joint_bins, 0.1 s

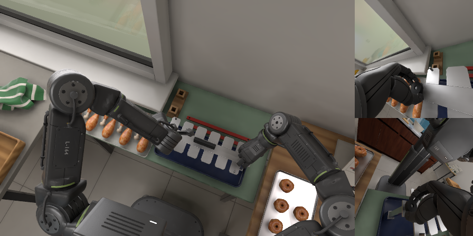R joints 116 41 -135 93 146 -80 -121, 435 -210 927, 0 1 -100, -85 52 1, 26, tips 13 20 104, 20 58 106, 6 59 105, -8 33 55, -18 33 50. L joints 128 14 -133 126 81 -75 148, 432 107 927, 0 0 -100, -72 -69 0, 25, tips 13 -19 105, 20 -57 105, 6 -57 106, -9 -34 55, -18 -33 49. Torso joints 672. Base. Camera 172 -74 1839, 32 15 -93, 39 -92 -2

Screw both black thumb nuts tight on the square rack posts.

127 134 131 131 127 134 141 23 128 131 127 128 126 128 128 126 127 128 128 128 128 128 128 130 131 125 133 117 134 120 28 129 122 126 128 129 127 128 129 127 128 128 128 128 128 127 128 128 128 128
